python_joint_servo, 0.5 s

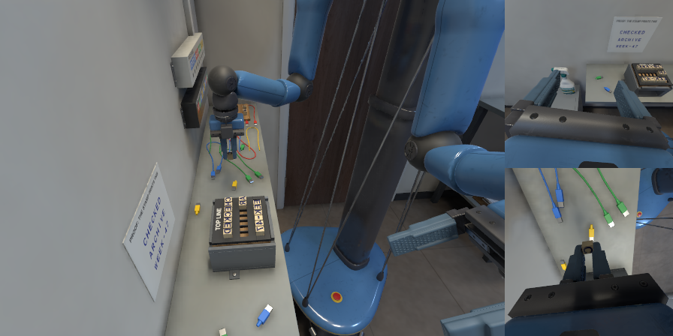R joints -17 2 112 0 -114 -52, 421 -114 128, 0 -1 -100, -93 36 0, 17. L joints 67 2 119 67 -101 109, 402 455 292, 84 -33 -42, -43 -89 -16, 94. Torso joints 803. Base. Camera 620 515 552, -32 -74 -59, -91 42 -3
right.servo_j([-0.294, 0.038, 1.950, -0.008, -1.988, -0.913])
right.gripper.move(0.017)
left.servo_j([1.168, 0.031, 2.077, 1.176, -1.763, 1.901])
left.gripper.move(0.094)
torso.move(0.803)
base.move(0.000, 0.000, 0.000)

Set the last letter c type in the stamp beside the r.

right.servo_j([-0.548, 0.254, 1.724, -0.002, -1.972, -0.656])
right.gripper.move(0.013)
left.servo_j([1.168, 0.031, 2.077, 1.177, -1.764, 1.901])
